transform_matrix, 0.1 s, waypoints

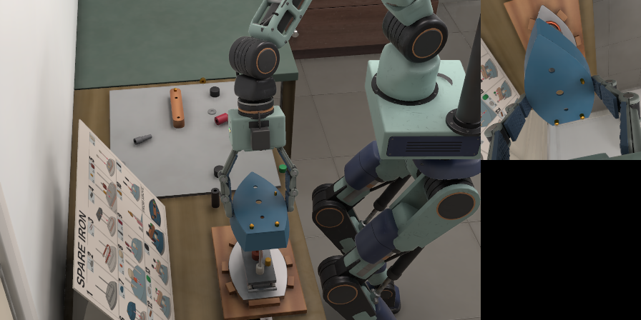R 371 404 973, -4 34 -94, -99 -13 0, 100. Base. Camera 420 1418 1988, -1 -75 -66, -100 1 1
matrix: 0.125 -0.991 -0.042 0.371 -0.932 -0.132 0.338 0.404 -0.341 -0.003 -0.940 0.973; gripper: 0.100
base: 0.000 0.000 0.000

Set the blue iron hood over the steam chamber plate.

matrix: 0.125 -0.991 -0.042 0.371 -0.932 -0.132 0.339 0.404 -0.341 -0.004 -0.940 0.958; gripper: 0.089
